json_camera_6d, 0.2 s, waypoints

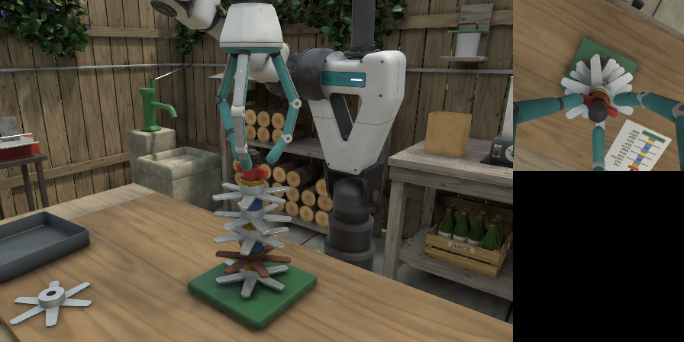R -6 -19 556, 0 95 30, 70 21 -68, 42, tips 0 -27 200, 23 14 200, -23 14 200. Base. Camera 376, -1 -96 -29
{"arm": {"position": [-0.006, -0.019, 0.556], "rotation": [0.710, -0.210, 0.672, 0.704, 0.210, -0.679], "gripper": 0.042, "thumb": [0.000, -0.027, 0.200], "index": [0.023, 0.014, 0.200], "middle": [-0.023, 0.014, 0.200]}, "base": [0.000, 0.000, 0.000]}

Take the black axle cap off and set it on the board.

{"arm": {"position": [-0.006, -0.020, 0.556], "rotation": [0.710, -0.211, 0.672, 0.704, 0.210, -0.679], "gripper": 0.029, "thumb": [0.000, -0.019, 0.200], "index": [0.016, 0.009, 0.200], "middle": [-0.016, 0.009, 0.200]}, "base": [0.000, 0.000, 0.000]}
